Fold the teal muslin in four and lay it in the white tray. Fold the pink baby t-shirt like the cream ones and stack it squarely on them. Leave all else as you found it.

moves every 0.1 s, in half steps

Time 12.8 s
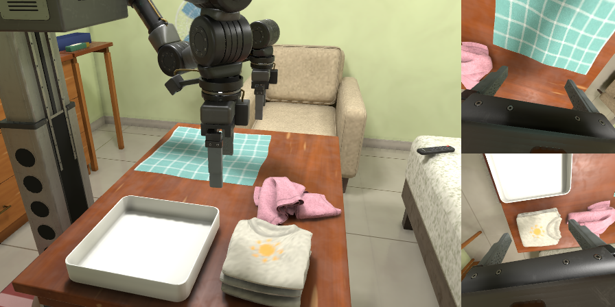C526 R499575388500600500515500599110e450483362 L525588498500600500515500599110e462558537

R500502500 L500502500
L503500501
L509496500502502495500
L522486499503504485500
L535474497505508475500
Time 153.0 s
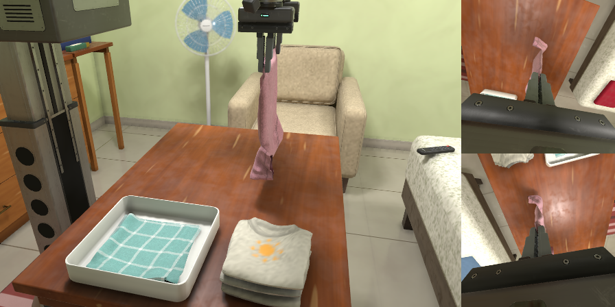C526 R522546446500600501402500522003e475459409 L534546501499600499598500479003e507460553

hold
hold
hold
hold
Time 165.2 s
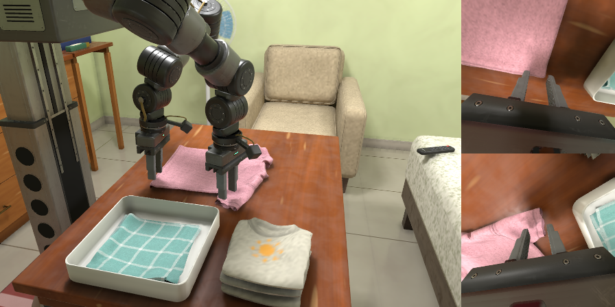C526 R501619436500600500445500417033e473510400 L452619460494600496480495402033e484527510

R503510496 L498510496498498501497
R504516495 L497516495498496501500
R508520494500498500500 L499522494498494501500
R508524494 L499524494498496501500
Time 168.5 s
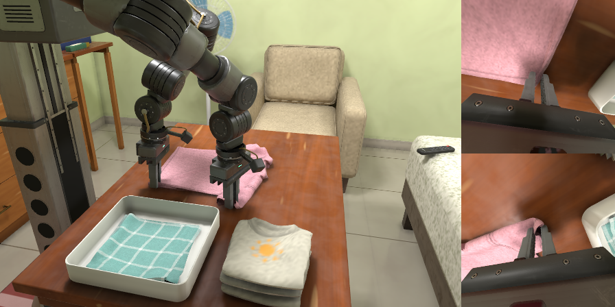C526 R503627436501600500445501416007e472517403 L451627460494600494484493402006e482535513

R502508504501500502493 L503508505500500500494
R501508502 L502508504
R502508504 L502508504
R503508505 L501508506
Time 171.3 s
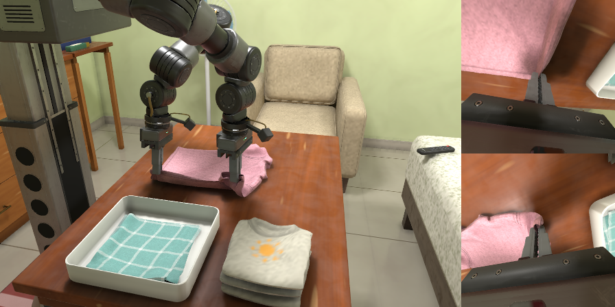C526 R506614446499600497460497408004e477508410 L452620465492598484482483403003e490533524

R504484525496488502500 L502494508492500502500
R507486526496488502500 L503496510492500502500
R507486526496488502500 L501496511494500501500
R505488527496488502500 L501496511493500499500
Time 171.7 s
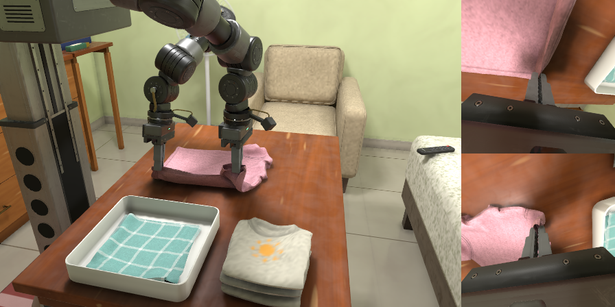C526 R507611451499600495468495405004e479505415 L453618467491597479482477404003e493533530

R504490529498488501500 L501496511491500500500
R505492527498488501500 L501498511492500502500
R506494528496488500500 L503500510492500502500
R506500528496486500500 L503502510492500502500
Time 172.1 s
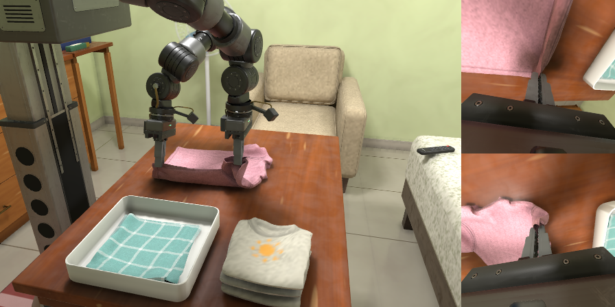C526 R508609456498600493476493403004e481504422 L453617469491596474482472406003e495534536

R505504531496486502500 L502502512492498502500
R505508531496486502500 L502502512492500502500
R504512529496486502500 L502506512491500500500
R505516527496486502500 L501508511489500501500
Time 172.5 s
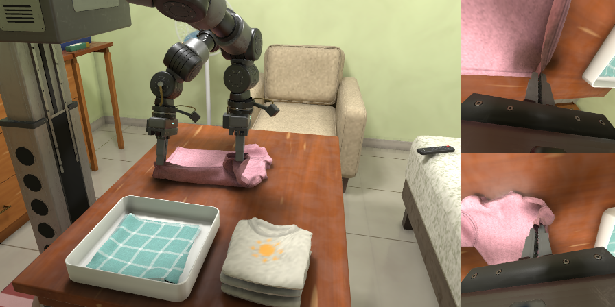C526 R509609463498600490486490401004e482505431 L454617471490594468483467407003e496536543

R505516527496486502500 L501508511490500503500
R506518524496488502500 L503508510492500502500
R506520524496488502500 L503510510492500502500
R504522525498488501500e495518534 L500510509492500502500
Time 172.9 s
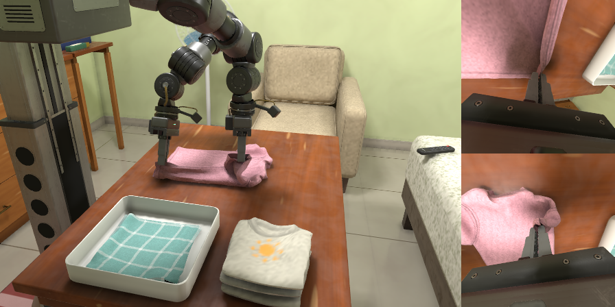C526 R510613469497599487497487401004e482508440 L454619474488592461483460410003e496539551

R504522525498488501500e493524529 L500512509494498501500
R505522522498488501500e493526529 L501512506493500499500
R505524522498488501500e493522533 L501514506493500499500
R505524522498488501500 L500514504492500502500
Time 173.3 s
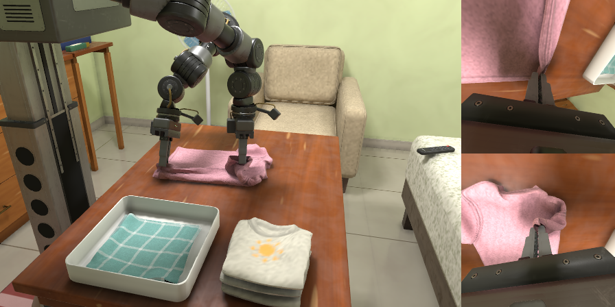C526 R511617474498599486506486401004e480514447 L455621475488589457484455412003e495541557

R503524523498488501500 L501516506492500502500
R504522520499490503500e488520533 L501514506494500501500
R505522518499492503500e486520530 L500514504496500500500
R502518512500492500500e493514522 L501512502496500502500
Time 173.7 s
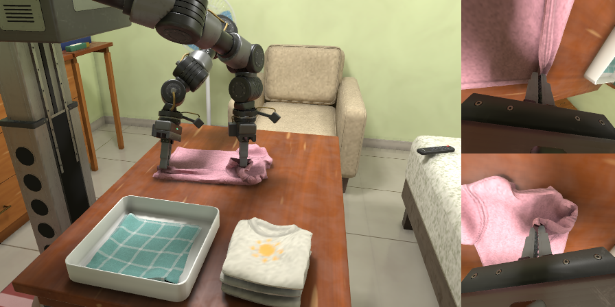C526 R512622478497599485513485402004e477519455 L455623476487587453484451414003e494544562

R501514511500494500500e495504516 L500508500
R503508505 L500506500497498499500
hold
L501502502500500500500
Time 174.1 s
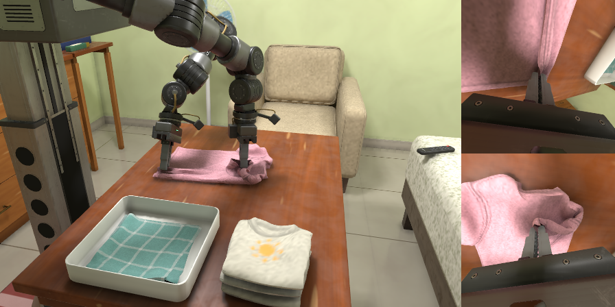C526 R512623479497599485516485402004e475521458 L455624476488587451485450415003e493545563

L500502500
hold
hold
hold
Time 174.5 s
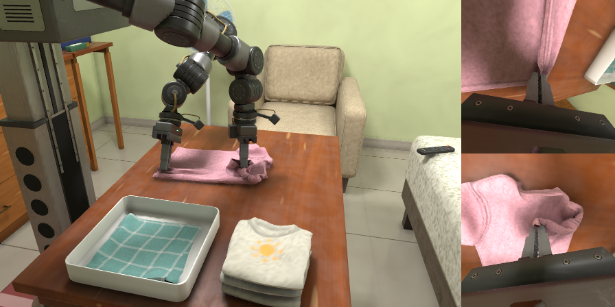C526 R512623479497599485516485402004e475521458 L455624476487587452485450415003e493544563

R500504504502498499500 L501506502
R497506506 L501508502500500500515
R497506506504500498500
R497506506504500500500 L499504503500500500525
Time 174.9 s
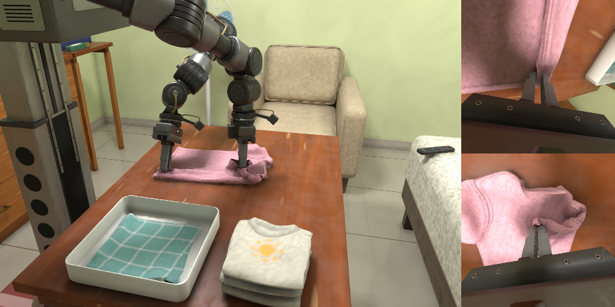C526 R512624480498599487516487402004e476521457 L455625477487587452485450415018e493545563

R497506506504500500500 L501502506
R498508508504500500500 L502504512
L501502515
L503500519
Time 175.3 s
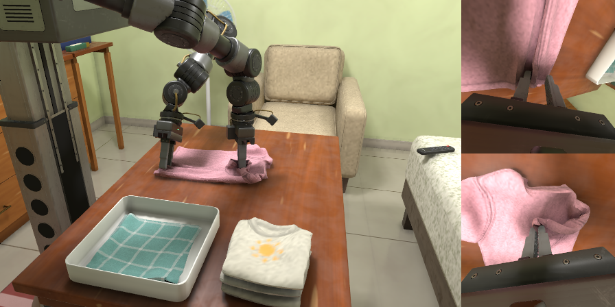C526 R511624481498599489516489402004e476521455 L455624479487587452485450415028e493544565

L503496519
L503490519
L502482517507496501500e520470491
R500502500 L502472512514494501500e528460467
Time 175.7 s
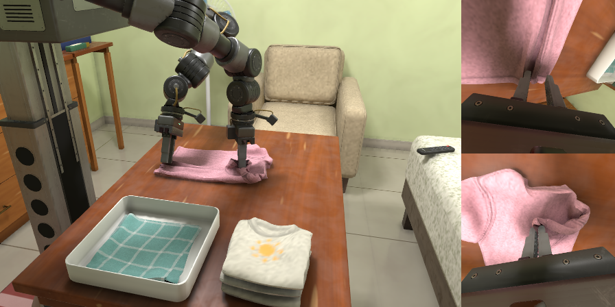C526 R511624482498599489516489402004e476521455 L456621483488588454486453413028e495542568

L502466508518496500500
L500464504520500499500
L500468500519502497500
L501476502516500496500
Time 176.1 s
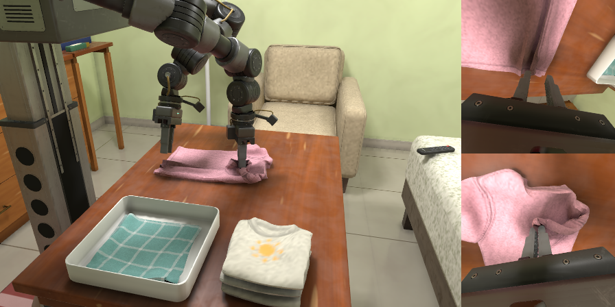C526 R511624481498599489516489402004e476521455 L456613484489593466486464408028e500534557

L501488502511500499500
L500498500504500500500
L500502500
hold
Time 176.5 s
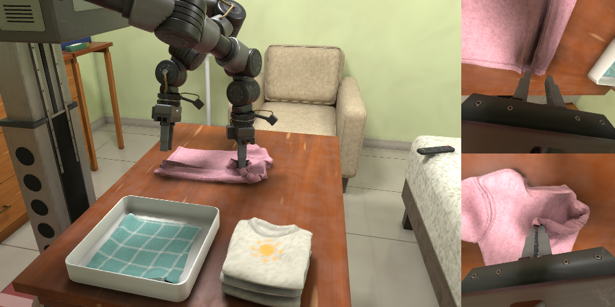C526 R511624482498599489516489402004e476521455 L456612484490594468486467406028e501531553

L500504500500500500497
L500506496505500497500
L500510491510500497496
L499512485515500494500
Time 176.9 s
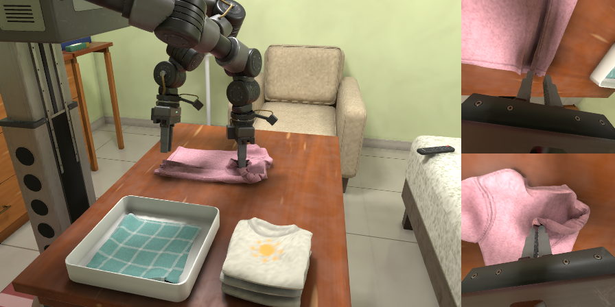C526 R511624482498599489516489402004e476521455 L456613483491596473486472405021e500530549

L498516483519500492496
L499520480520500491500
L499524480522500491500
L501526484519500492500
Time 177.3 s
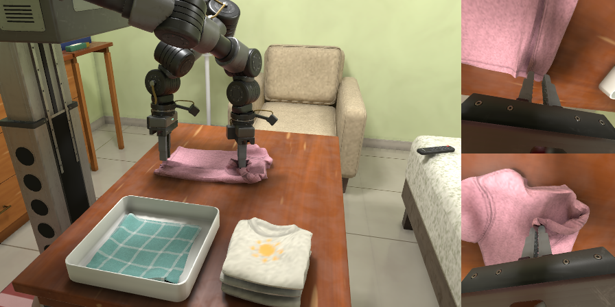C526 R511624481498599489516489402004e476521455 L455617479497599487484487402017e496529533

L498528488515500494497
L500530491512500496500
L499528494508500498500
L501524497506500499500
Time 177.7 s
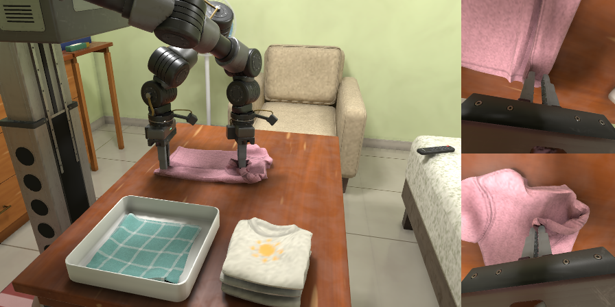C526 R511624481498599489516489402004e476521455 L455622477499600495484495401014e492531525

L501518497
hold
L499506498
hold
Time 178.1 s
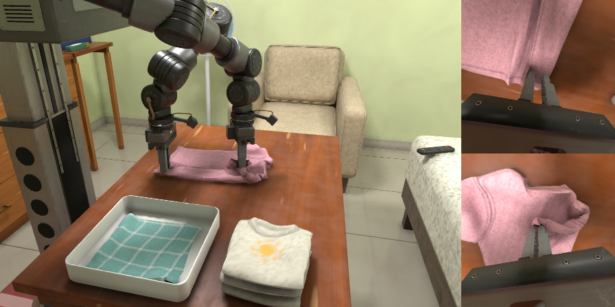C526 R511624481498599489516489402004e476521455 L456624477500600496484496401014e490532524

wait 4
L500504500
L500506500
hold
L500506500
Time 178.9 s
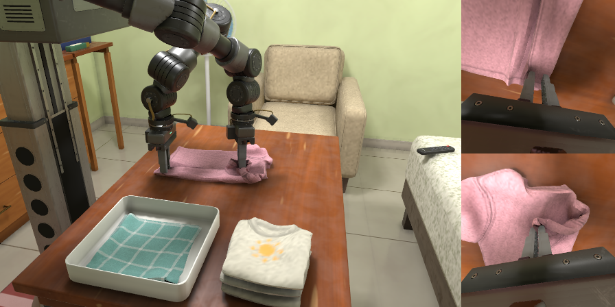C526 R511624481498599489516489402004e476521455 L456625477500600496484496401014e490533524

hold
L500506500
hold
L500506500
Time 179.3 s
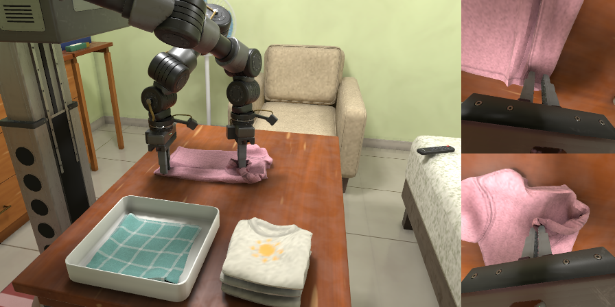C526 R511624481498599489516489402004e476521455 L456625477500600496484496401014e490533524

hold
hold
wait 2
L501504497
L500506496
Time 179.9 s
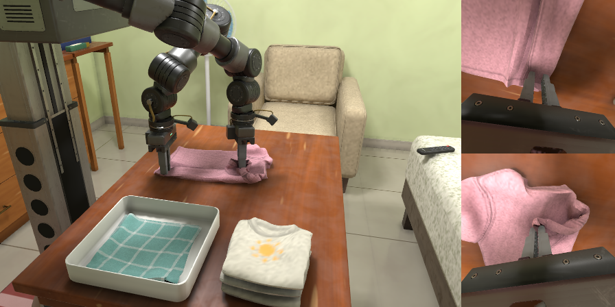C526 R511624481498599489516489402004e476521455 L456626477500600496484496401014e490533524

L498506492
L497504490
L497504490
L499504489
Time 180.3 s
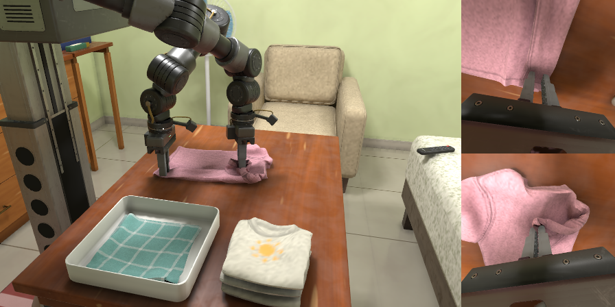C526 R511624481498599489516489402004e476521455 L455626475500600496484496401014e489533522

L499504489
L499504489
L497504490
L498504492
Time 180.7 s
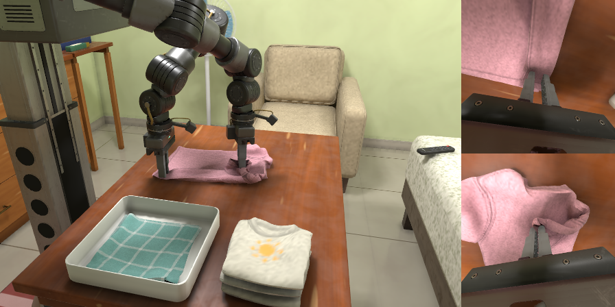C526 R511624481498599489516489402004e476521455 L455626473500600496484496401014e488533521

L499504494
hold
L499504498
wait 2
R500502500502500499520
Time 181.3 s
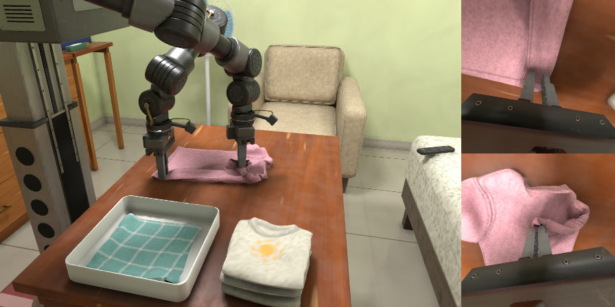C526 R511624482498599489516489402004e476521455 L455626472500600496484496401014e487533520

hold
R500502500500500500500
hold
hold
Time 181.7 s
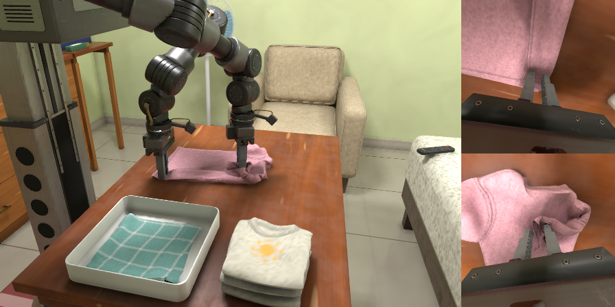C526 R511624481499599489516490402024e476521454 L455626472500600496484496401014e487533520

hold
hold
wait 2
R503494501 L500486500
R502482499 L502466504502500499503
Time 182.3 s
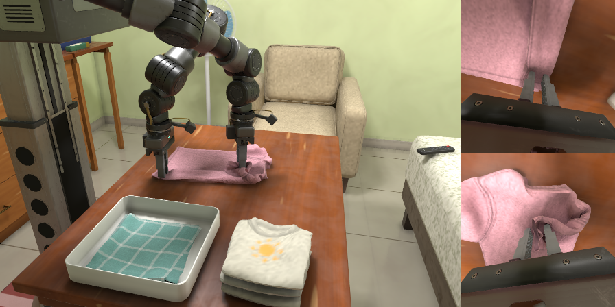C526 R511624482498599489516490402024e476521454 L455625472499600496484496401014e488533520

R500460496500502500500 L506450515
R493444490503504501500 L509446529503498501505
R485442481504508500500 L518452556503496501500e546440528
R477452474508510498500 L525460577503494501503e551434541
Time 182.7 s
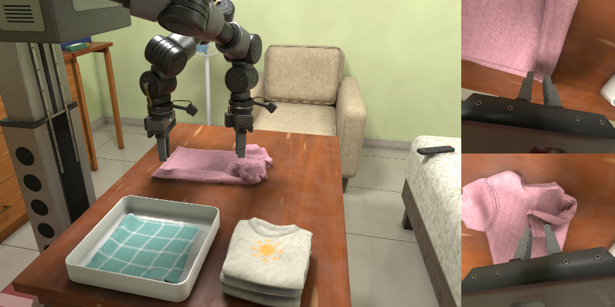C526 R509613479499600491513491401024e480513444 L457614479500600497486497401019e494525523

R470462473509512500500 L529468589503494501500e550430548
R466468475509514500503 L531472592504494500500e547442559
R457474482508512498500 L536476594504494500500e543454572
R449480489506510499500 L540482592503492501505e539464586
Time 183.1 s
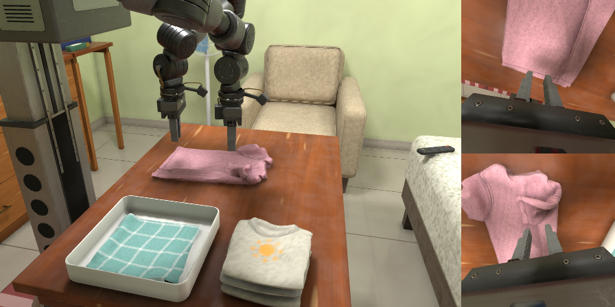C526 R502605474500600497504497400027e481508428 L463607498500600499490499400022e504514536

R440486498504510500500 L545486589503490501500
R432490504503510501500 L549490587501490502503
R425494513501508502500e499496489 L552492586501492502500
R421498517501508502500e505482509 L555494586500490500500
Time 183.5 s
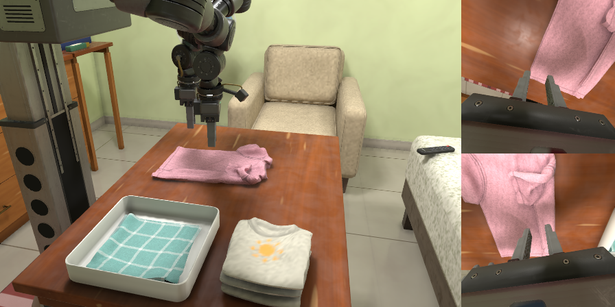C526 R488602475500600500497500400027e480509421 L474604516500600500497500400030e509509558

R419502527500508500503e506488520 L558496580500490500500
R422504537500508500500e504504529 L564500575502488499505
R429510554501508502500e503516548 L574504563502486499500
R437514569503508501500e503512571 L581506550500486500500
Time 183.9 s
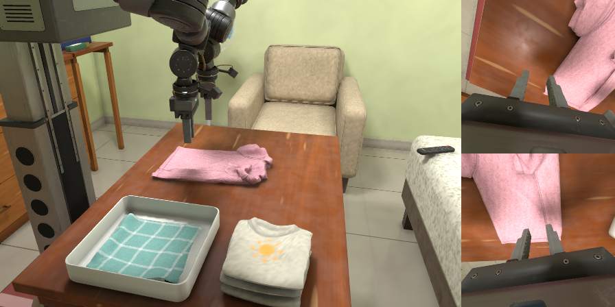C526 R472603483500600501491501400030e481510428 L487604532500600501506501400035e509505579

R451520583504506500500e501512583 L582508531500484500500
R461522589504506500500 L580510519500484500504
R472522585504506500500 L574512506500486500500
R480520578504506500500 L565510499499488498500
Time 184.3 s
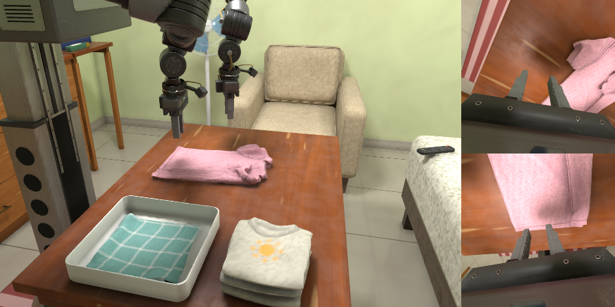C526 R463607501501600503487503401030e480515445 L504605537499600500517501401039e508503587

R486516564 L551510498499490498500
R489512547502502499500 L538508498500492500500
R495508525 L521506500
hold
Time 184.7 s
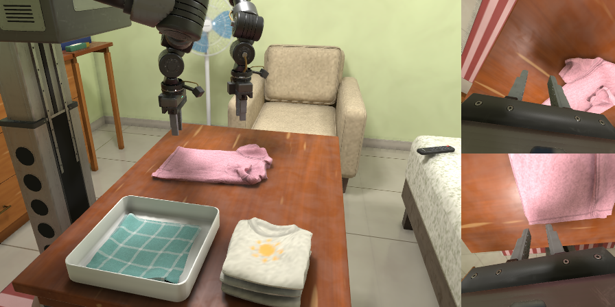C526 R461609511501600505485505401030e477518455 L512607537499600500522500403039e508503586

hold
hold
R498502501
L500502500 B500500502
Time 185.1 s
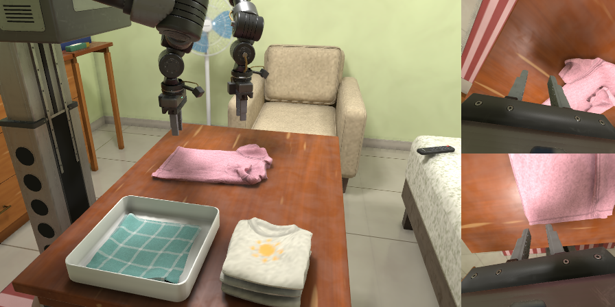C526 R461609511501600505485505401030e477518455 L512607537499600500522500403039e508503586

B500500510
B500500524
B500500532
L500502504 B500500527
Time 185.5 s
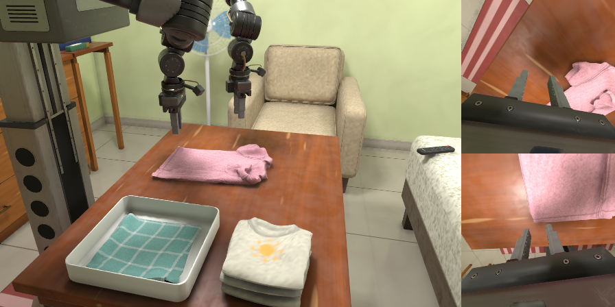C526 R460609515501600505490505401030e480518460 L510607544499600500528501404039e503503593

B500500513
L500502496
L501500493502500499500
hold
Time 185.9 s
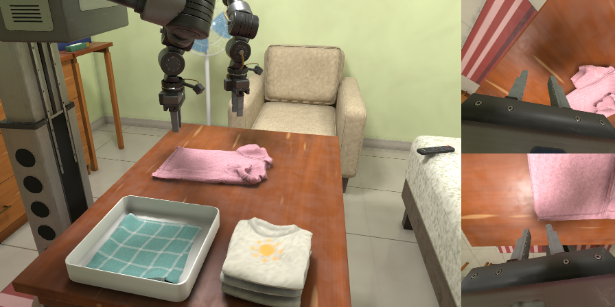C526 R460609517501600505493505400030e481518462 L509607547500600500530500405039e501503596

hold
L499504503
hold
hold
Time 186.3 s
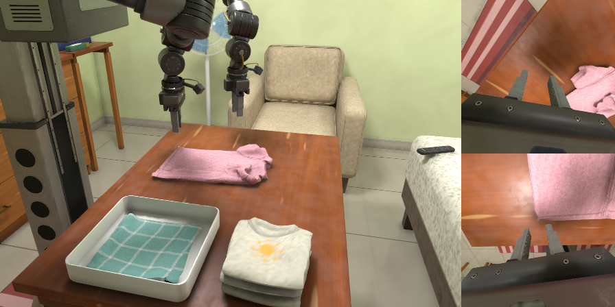C526 R460609517501600505493505400030e481518462 L509607547500600500530501405039e501503596

hold
hold
R500506500498502501500 L503504489500506500500
R500508500496502500500 L507506476498510501503
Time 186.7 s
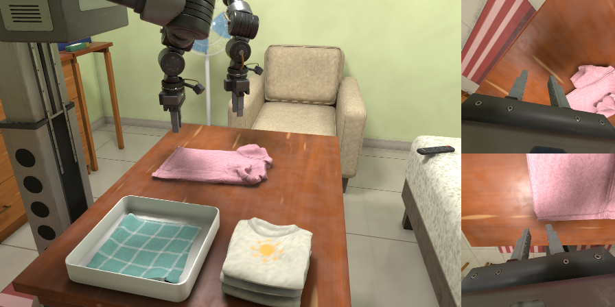C526 R460609517500600504492504400030e481518462 L510607546500600501529501404039e502503595

R502512499494504501500 L512508459497516499500
R502514499494506501500 L517508450497520499500
R504518498494506501500 L519510442496524500500
R504520498491506500500 L521514437496526500505
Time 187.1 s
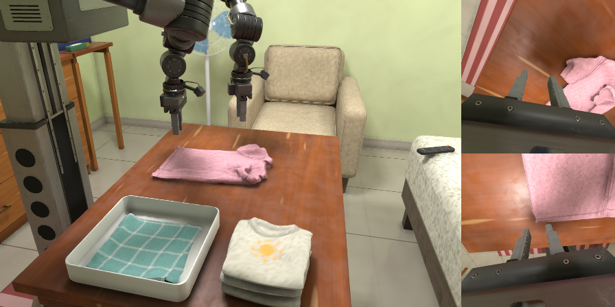C526 R460611517500600501489501401030e480519465 L512608538500600499518499402039e504505586

R502522499491506500500 L521518437496524500500
R500526500491506500500 L522522439497522499500
R502532499 L519534447497514499500
R502536499 L516546458499508498500
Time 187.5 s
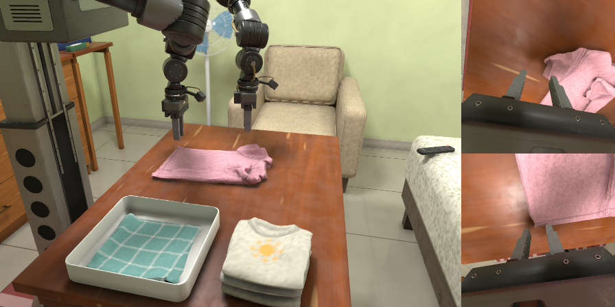C526 R461617517499600494485494401030e477522469 L517613524499600496500496400044e505509574

R500538500 L511554474
R500538500500500500500 L507552487
R501532502 L503546496
R500526500e494516497 L500536500
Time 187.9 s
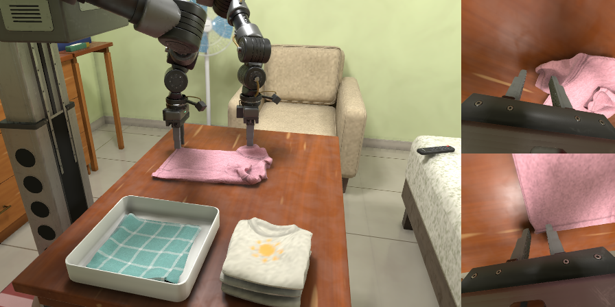C526 R461624517499600494485494401030e475527470 L519623520499600496498496400044e503516567

R500514500e497510495 L500520500
hold
hold
L500502500
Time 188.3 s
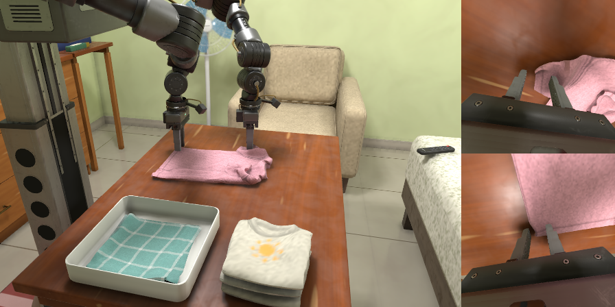C526 R461626517499600494485494401030e474529469 L519626520500600496498496400044e502518567

hold
R500504500 L500504500
R500506500 L500506500
R500508500 L500506500
R500508500 L500506500
